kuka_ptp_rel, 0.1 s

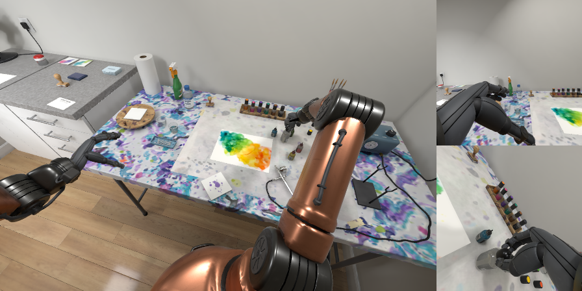R joints 48 38 -7 76 28 19 -51, 439 -644 89, 0 1 -100, 87 -48 0, 16, tips 14 24 104, 20 53 105, 5 53 105, -8 36 47. L joints -18 19 -26 124 102 49 -99, 480 56 284, 7 -79 -60, -92 18 -35, 81, tips 13 10 103, 18 -89 104, 3 -89 105, -11 -90 102. Torso joints 51. Camera 49 -38 678, 58 -32 -75, -48 -88 0

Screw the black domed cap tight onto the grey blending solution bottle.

R: PTP_REL {A1 0.12, A2 0.16, A3 0.12, A4 -0.06, A5 0.03, A6 -0.08, A7 -0.10}
R: GRIP(1.6)
R: SET_thumb({thumb_x 0.0, thumb_y 2.2, thumb_z -1.1})
R: SET_index({index_x 0.0, index_y -2.0, index_z -1.5})
R: SET_middle({middle_x 0.0, middle_y -0.9, middle_z -1.0})
